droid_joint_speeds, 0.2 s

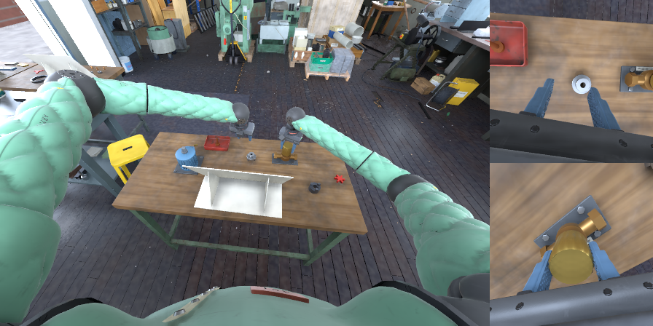R joints 47 38 -54 88 -123 94 71, 836 -274 941, 0 0 -100, 55 83 0, 52. L joints 89 22 -112 92 -112 55 61, 859 -37 1014, 34 -12 -93, -34 -94 0, 52. Torso joints 881. Head -3 49. Camera 147 -6 1636, 65 -3 -76, -5 -100 0

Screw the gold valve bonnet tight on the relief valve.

[-0.20, -0.14, 0.37, -0.01, -0.23, 0.20, 1.87, 0.62, 0.00, 0.00, 0.00, 0.00, 0.00, 0.00, 0.00, 0.52, -0.001, 0.00, 0.00]
